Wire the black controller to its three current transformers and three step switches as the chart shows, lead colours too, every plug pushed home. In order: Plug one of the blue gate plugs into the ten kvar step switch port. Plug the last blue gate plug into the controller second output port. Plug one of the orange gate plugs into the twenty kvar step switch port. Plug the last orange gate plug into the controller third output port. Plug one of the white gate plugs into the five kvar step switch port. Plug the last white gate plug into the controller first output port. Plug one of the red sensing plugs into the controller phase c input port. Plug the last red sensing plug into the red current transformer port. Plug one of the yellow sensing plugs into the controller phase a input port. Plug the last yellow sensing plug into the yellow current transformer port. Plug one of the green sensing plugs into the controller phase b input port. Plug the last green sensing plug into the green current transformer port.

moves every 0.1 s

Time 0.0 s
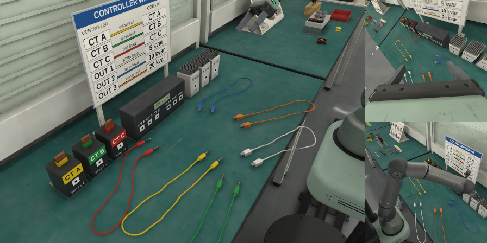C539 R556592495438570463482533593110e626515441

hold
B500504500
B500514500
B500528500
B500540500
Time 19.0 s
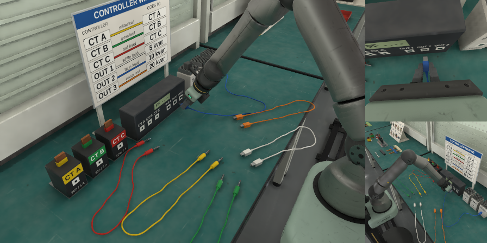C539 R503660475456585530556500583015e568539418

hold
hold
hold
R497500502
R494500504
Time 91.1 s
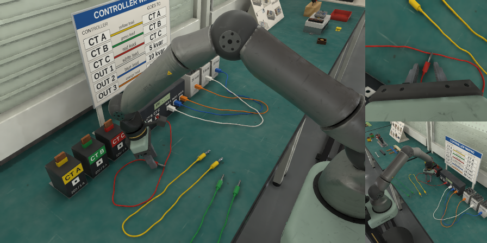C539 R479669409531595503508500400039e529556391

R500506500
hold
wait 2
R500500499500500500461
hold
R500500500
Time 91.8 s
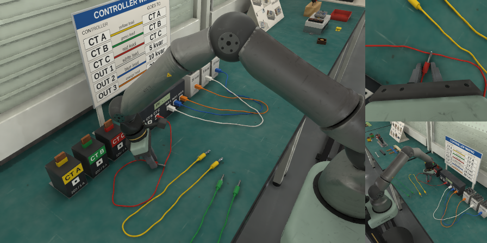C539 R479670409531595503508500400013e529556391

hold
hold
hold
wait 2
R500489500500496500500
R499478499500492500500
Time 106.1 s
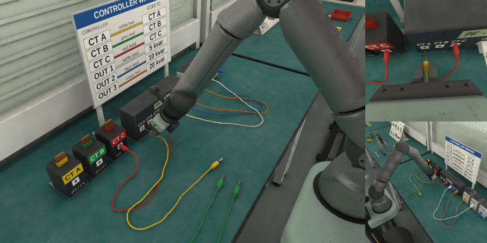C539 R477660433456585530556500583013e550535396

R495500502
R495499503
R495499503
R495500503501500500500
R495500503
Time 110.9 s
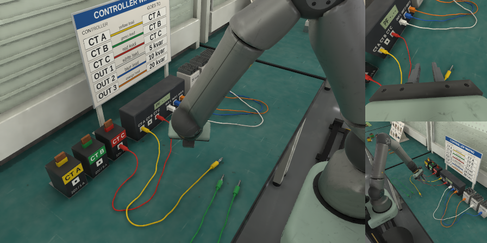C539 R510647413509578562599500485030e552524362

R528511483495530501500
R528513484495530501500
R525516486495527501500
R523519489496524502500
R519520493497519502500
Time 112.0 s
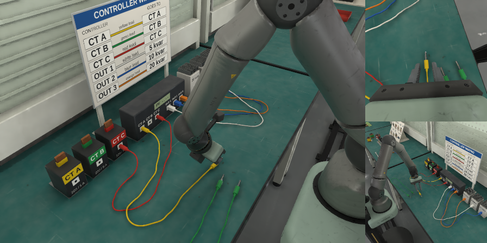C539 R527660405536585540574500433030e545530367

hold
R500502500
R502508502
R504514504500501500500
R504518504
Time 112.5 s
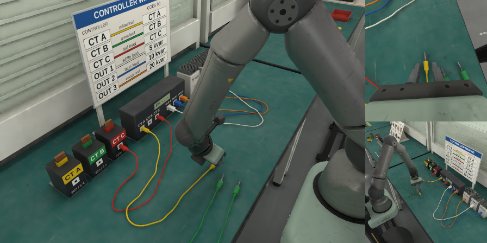C539 R528665406536585539574500432030e542532368

R503519503
R501514501
R500508500
hold
hold
hold
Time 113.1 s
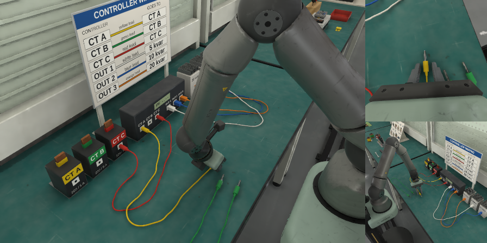C539 R529670407536585539574500432030e538536368

R500500500500500500470
hold
hold
hold
R499495499500499500500
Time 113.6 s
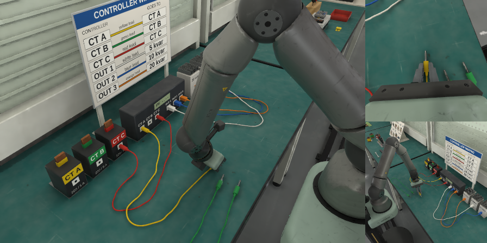C539 R529670407536585539574500432012e538536368

R496485498500497500500
R487476493500492500500
R475471486500486500500
R464472479500479500500
R457476474500474500500
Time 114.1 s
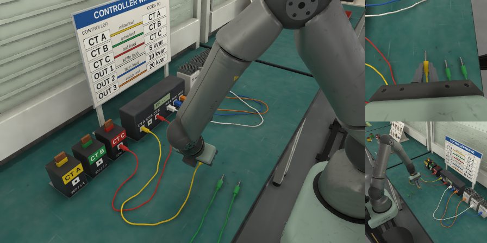C539 R516656399524585547589500455012e546529363

R452480472500472500500
R450485472500471500500
R450489472500470500500
R450492472500470500500
R450495471500471501500
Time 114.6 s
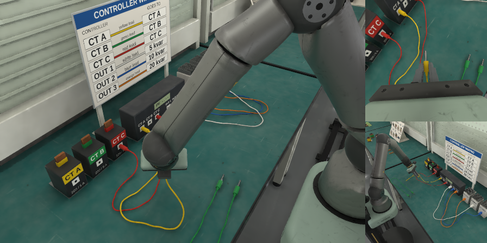C539 R488649383496585553600499509012e547528357

R450498472500471501500
R450501473500470501500
R450505474500470500500
R449509477500471500500
R447513483499471501500
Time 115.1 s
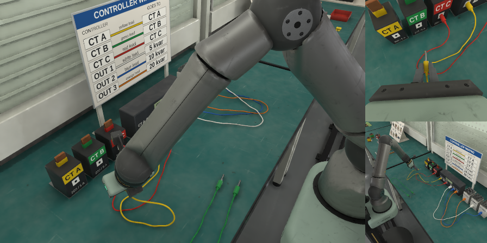C539 R460652369468585543579499561012e540534355

R448516491499473501500
R453518502499478501500
R461516510499484501500
R471511514500491501500
R481506512
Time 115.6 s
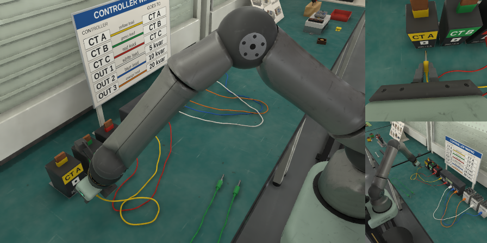C539 R439659372456585530556500583012e529546363

R490503508
R496501504499500500500
hold
R500500501500500500500
hold
hold
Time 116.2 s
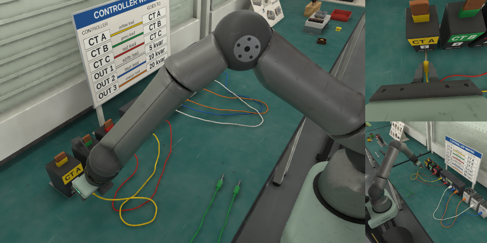C539 R437660373456585530556500583012e528548365

R499500501
R497500501
R495501502
R495501502
R495500502
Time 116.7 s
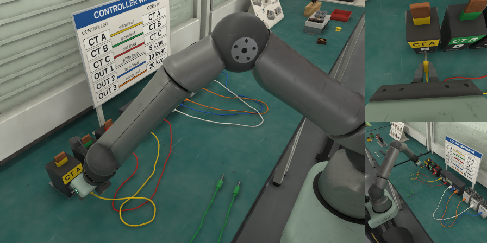C539 R435660374456585530556500583012e527549366

R495499503
R496500503
R496500503
R495500503
R495499503
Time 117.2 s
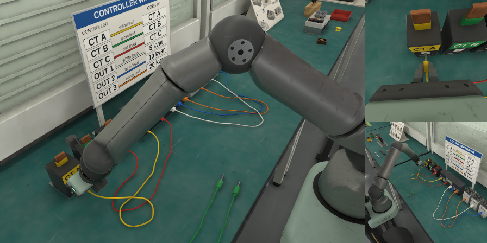C539 R433660376456585530556500583012e526551368

R495499503
R494499504
R493499504501500501500
R493500504
R494499504
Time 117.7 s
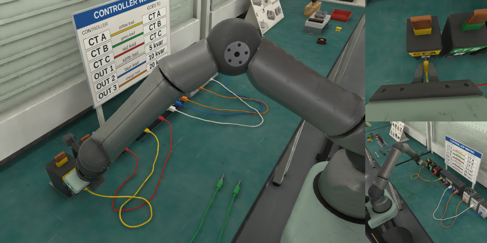C539 R431660377457585530556499583012e525553369

R492499505
R490499506
R489499507
R488500508
R488500507
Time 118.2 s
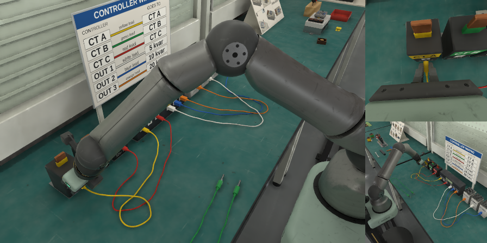C539 R429660378457585530556499583012e525554371

R492499504
hold
hold
R498500500
R500500499
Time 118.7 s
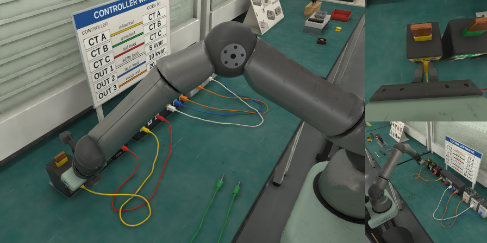C539 R428660379457585530556500583012e524554371

R501500498500500501500
hold
hold
R500500499500500500518
hold
hold
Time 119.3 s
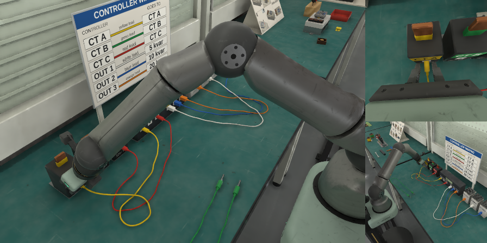C539 R428660378456585530556500583030e524554370

hold
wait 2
R505492497
R512483493
R523476489500503500500
R533474488500506500500
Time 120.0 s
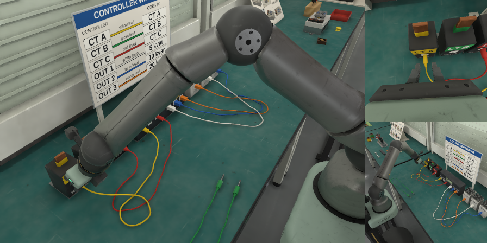C539 R435652375457585531559500581030e529547368

R544476491500512500500
R552481496500518499500
R557487500500522499500
R559491504500524499500
R560495506500526499500
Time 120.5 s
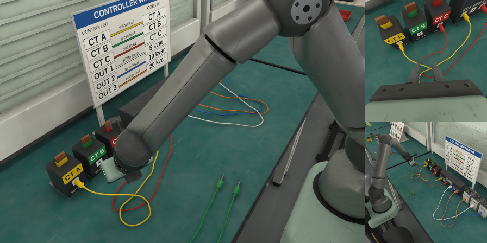C539 R465643374471585544584501554030e544530360

R561499507500528499500
R561502508501528499500
R561505508500528499500
R561508508500528499500e512492493
R560510509500527499500
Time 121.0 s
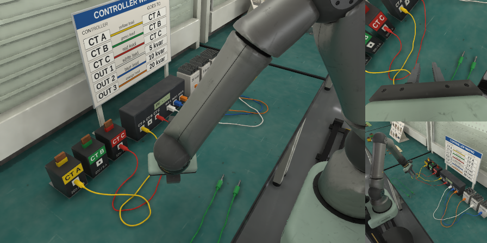C539 R499646379497585553600501505030e553523356

R559514508500527499500
R558517509500527499500
R551519508500523499500
R543520508500519499500
R531520507500514499500
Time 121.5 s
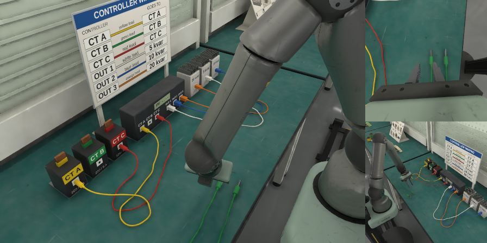C539 R526656383520585549593500463030e553523356

R520518505500509500500
R510513504
R503507502
hold
hold
hold
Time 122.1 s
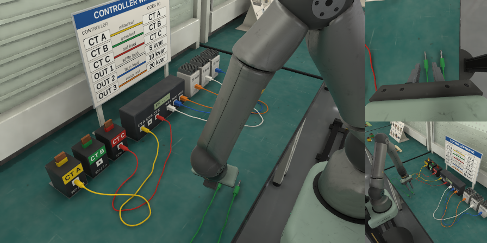C539 R530660384522585548591500458030e549526356

R501507503
R503515506
R503519505
R502519503
R501514502
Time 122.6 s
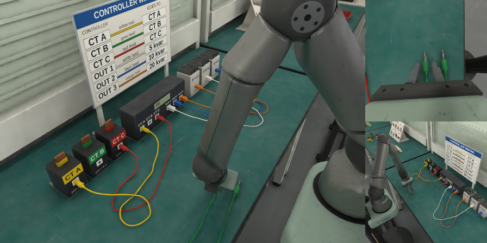C539 R531668386522585548591500458030e543531355

R500508501
hold
hold
hold
R500500500500499500470
hold
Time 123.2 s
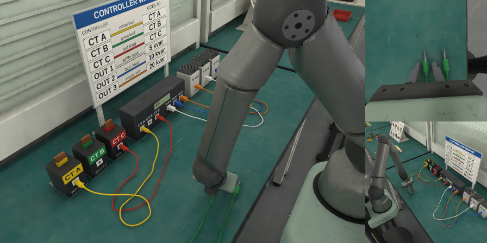C539 R531670387522585548591500459026e541533355

hold
hold
R499495501
R498485502500498500500
R494475509500493500500
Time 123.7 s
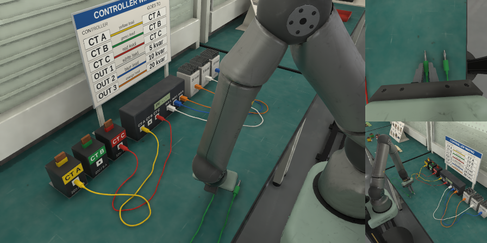C539 R530667387521585549592500460012e544530355

R487469518500485499500
R481471527500479500500
R478476532501474500500
R477482533501472500500
R475487533500472500500
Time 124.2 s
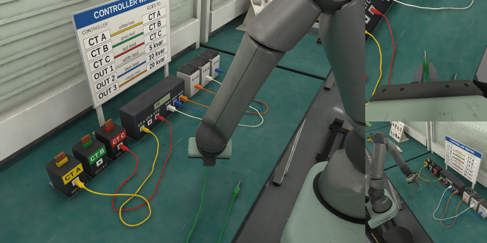C539 R520653402501585553600499500012e557521361

R475491534500472501500
R475494535500471501500
R474497534500471501500
R474501534500472500500e499504530
R473506534500473500500e500508546
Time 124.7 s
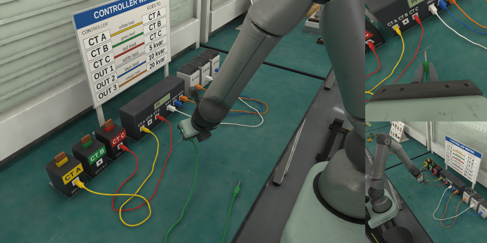C539 R506650420473585546585499552012e558521371

R469511536499473501500
R466515534499475501500
R465516531499481501500
R468514525500488501500
R473511518500493501500
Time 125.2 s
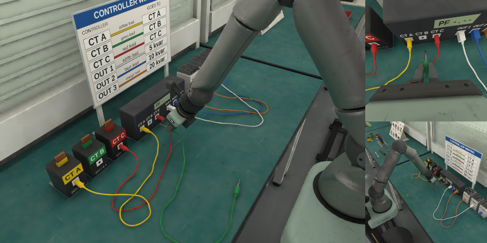C539 R489658438458585531558499581012e556531397

R481507512
R489503507
R495501502
R498500500
hold
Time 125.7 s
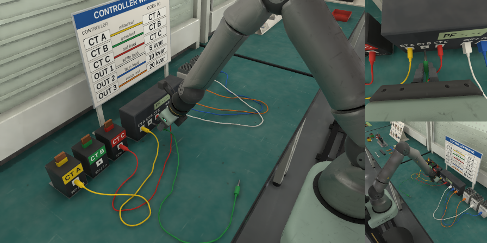C539 R483660442456585530556500583012e553535400

R500500500
hold
hold
hold
R499500500
R497500502500499500500
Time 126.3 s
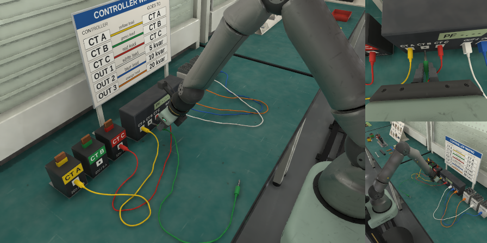C539 R483660442456585530556500583012e553535399

R496500503
R496500504
R495500503
R495500503
R496500503
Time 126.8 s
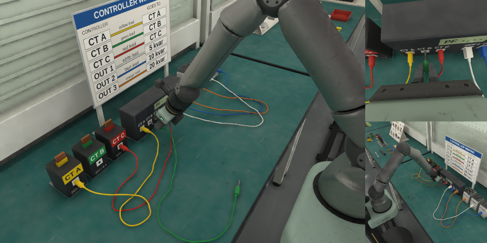C539 R481660444456585530556500583012e551536399

R495499503
R495499503
R495500503
R495500503
R494500504
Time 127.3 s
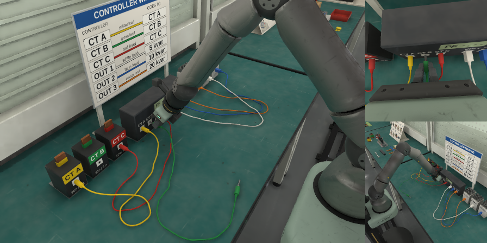C539 R478659445456585529556500583012e550537399

R493500504
R493500504
R493500504
R492500505
R491499506
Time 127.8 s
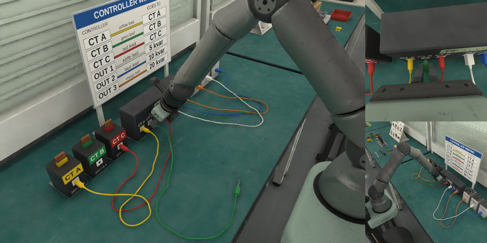C539 R476660447457585529556500583012e547538398

R490499506
R491499505501500502500
R493499504
hold
hold
R498499501501500501500
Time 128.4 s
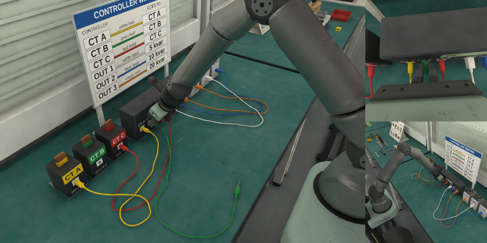C539 R475660448457585529556500583012e546539398

R500499499
R501500499
hold
hold
R500500499499500500518
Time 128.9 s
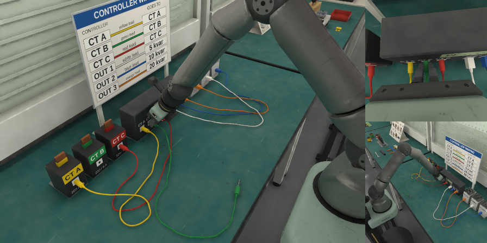C539 R475660448456585530556500583012e547539398

R500500500
hold
hold
hold
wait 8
R505491496e500492488
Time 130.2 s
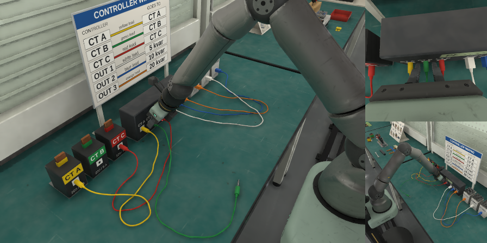C539 R475660447456585529556500583030e547539399

R512481491e507483481
R523472481500503500500e517472473
R532470474500507500500
R537477467500514500500
R540483461500520500500e512475442
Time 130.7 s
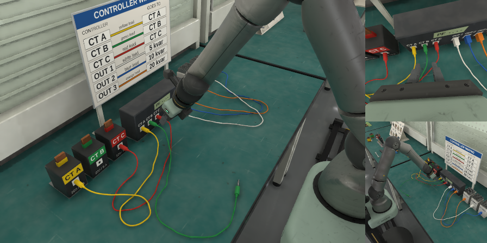C539 R491646434461585536568501573030e556525384

R540488458500523499500e508481438
R539493457500526499500e514485454
R544499455500529499500
R545502451500530499500
R543506452500531499500
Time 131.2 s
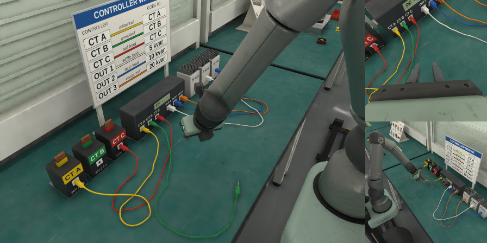C539 R513644409483585550595501530030e565517361

R543509452500532499500
R542512452501532499500
R542516453500531499500
R539520458500528499500
R535522464500525499500
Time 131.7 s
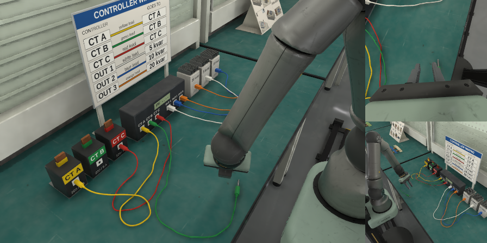C539 R535652385513585552597501475030e563518352

R526523474500519499500
R518522485500513499500
R510517494500507500500
R504510498
hold
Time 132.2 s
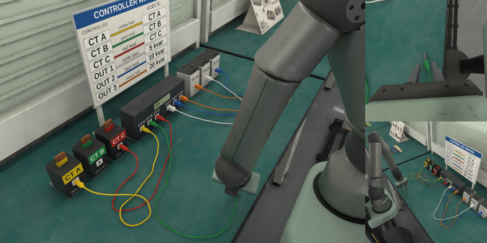C539 R542660379522584549591500459030e554523347

hold
hold
R499490498500500500503
R500482497
R502494498499499500500
R501511501
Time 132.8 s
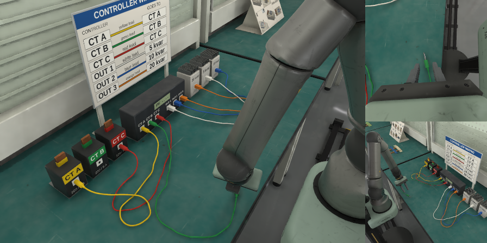C539 R542656378521585548592500460033e558521348

R500513502
R501507501
R501503500
hold
hold
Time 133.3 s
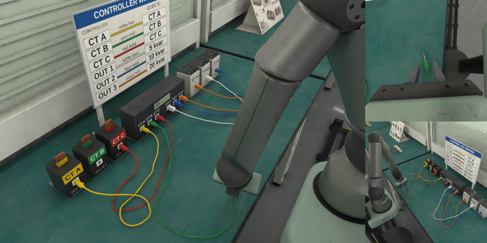C539 R543660379521585548592500460033e554523347

hold
R501507503
R502515506
R502519506
R502518504501500500500e481517483
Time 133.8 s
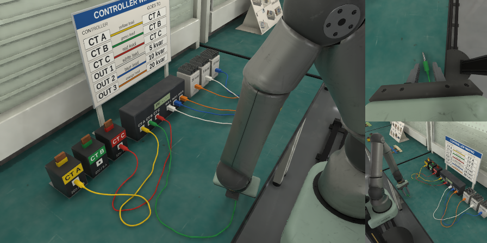C539 R543667381521585548592500460033e549528345

R501513502e487514482
R500508500e494508488
Re498504494
hold
hold
hold
